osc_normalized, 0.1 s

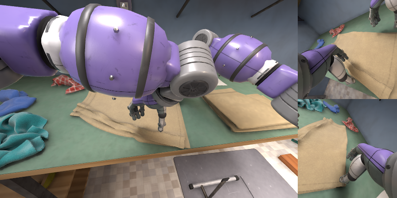R 670 -167 88, 0 0 -100, 62 79 -1, 69, tips 15 5 125, 21 89 126, 4 89 126, -13 89 122. L 480 -53 87, 0 -1 -100, -79 -61 0, 70, tips 15 -5 125, 21 -89 126, 4 -89 126, -13 -90 121. Base. Head -8 35. Camera 217 -12 354, 81 -11 -57, -14 -99 0

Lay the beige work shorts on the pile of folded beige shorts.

[0.000, 0.000, 0.000, 0.000, 0.000, 0.000, -0.45, 0.000, 0.000, 0.000, 0.000, 0.000, 0.000, 0.000, 0.000, 0.000, 0.000, 0.000, 0.000, 0.000, 0.000, 0.000, 0.000, 0.000, 0.000, -0.46, 0.000, 0.000, 0.000, 0.000, 0.000, 0.000, 0.000, 0.000, 0.000, 0.000, 0.000, 0.000, 0.002, -0.006, 0.005, 0.000, 0.000]
